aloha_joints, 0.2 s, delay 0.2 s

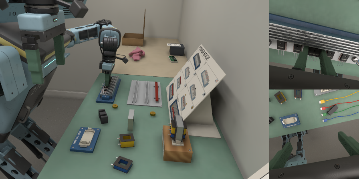R joints 34 125 30 106 -44 107 -148, 339 -382 343, 0 0 -100, 0 -100 0, 110. L joints 130 56 -98 135 -82 87 -102, 355 214 44, -7 0 -100, 0 -100 0, 28. Torso joints 365. Base. Camera 557 -830 523, -5 90 -44, 100 7 5
[2.277, 0.970, -1.717, 2.357, -1.425, 1.511, -1.773, 0.25, 0.594, 2.188, 0.522, 1.850, -0.776, 1.864, -2.590, 1.00, 0.365, 0.000, 0.000, 0.000]

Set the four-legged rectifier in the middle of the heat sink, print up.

[2.292, 0.969, -1.700, 2.356, -1.398, 1.525, -1.772, 0.29, 0.595, 2.187, 0.522, 1.850, -0.776, 1.864, -2.590, 1.00, 0.365, 0.000, 0.000, 0.000]
